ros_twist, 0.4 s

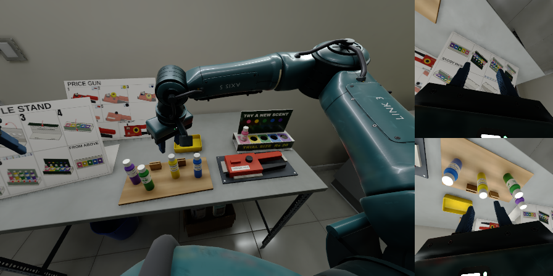R 459 6 1034, 29 16 -94, -50 87 0, 44. L 456 385 1091, 32 12 -94, -36 93 0, 60. Base. Head -15 38. Camera 112 -22 1320, 76 -21 -62, -26 -97 0

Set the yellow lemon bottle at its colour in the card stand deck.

right_twist: {linear: {x: -0.002, y: 0.007, z: -0.002}, angular: {x: 0.00, y: 0.00, z: 0.01}}
right_gripper: {position: 0.044}
left_twist: {linear: {x: 0.000, y: 0.000, z: 0.000}, angular: {x: 0.00, y: 0.00, z: 0.00}}
left_gripper: {position: 0.060}
cmd_vel: {linear: {x: 0.000, y: 0.000}, angular: {z: 0.000}}
head: {pan: 0.00, tilt: 0.00}
